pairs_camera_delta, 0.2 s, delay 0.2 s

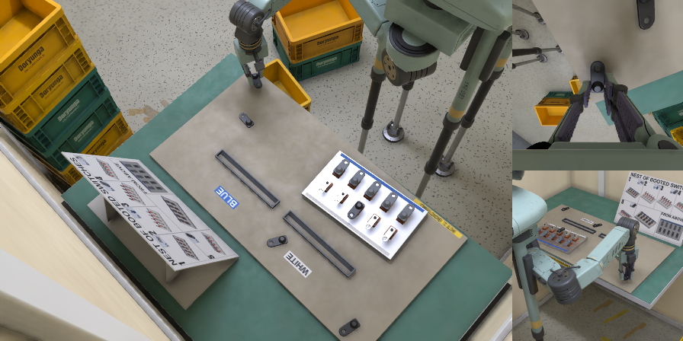R -4 -286 1608, 8 43 90, -94 33 -8, 22. Base. Camera 1376, -8 -43 -90

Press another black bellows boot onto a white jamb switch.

position x=+26 y=+26 z=-52 rotation rx=+0.8 ry=+3.8 rz=+8.3 grip=-10 | base forward=+0 left=+0 turn_left=+0.0
